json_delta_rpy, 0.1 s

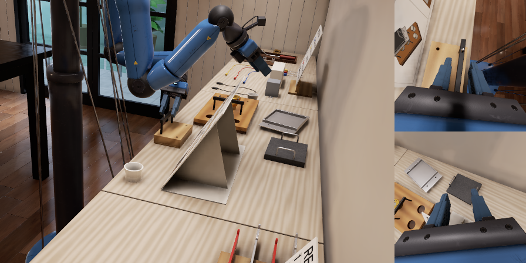R 490 -315 320, 74 6 -67, 8 -100 -1, 42. L 237 -117 99, -36 -58 -73, -85 52 1, 34. Base. Camera -82 -1451 603, 29 88 -38, 96 -27 10

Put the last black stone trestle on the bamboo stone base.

{"left": {"position": {"x": 0.1, "y": -0.7, "z": -1.3}}}
